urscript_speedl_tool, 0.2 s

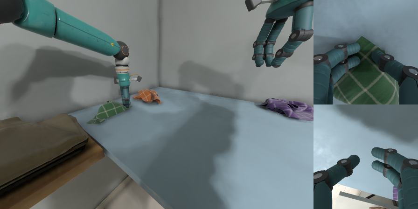R 277 -6 275, 1 100 0, 19 0 98, 18, tips 0 -18 145, 12 17 147, -12 17 147. L -149 191 486, 1 100 0, 33 0 -94, 17, tips 0 18 146, 12 -17 146, -12 -17 146. Base. Head 10 22. Camera 173, 0 38 93, 100 0 0

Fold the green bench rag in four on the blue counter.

speedl(in_tool([0.000, 0.000, 0.000, 0.00, 0.00, 0.00]), a=5) # right
rq_move(219) # right
set_thumb([0.000, 0.000, 0.000]) # right
set_index([0.000, 0.000, 0.000]) # right
set_middle([0.000, 0.000, 0.000]) # right
speedl(in_tool([0.000, 0.000, 0.012, 0.00, 0.00, 0.00]), a=5) # left
rq_move(219) # left
set_thumb([0.000, 0.000, 0.000]) # left
set_index([0.000, 0.000, 0.000]) # left
set_middle([0.000, 0.000, 0.000]) # left
set_base([0.000, 0.000, 0.00])
set_head([0.00, 0.00])
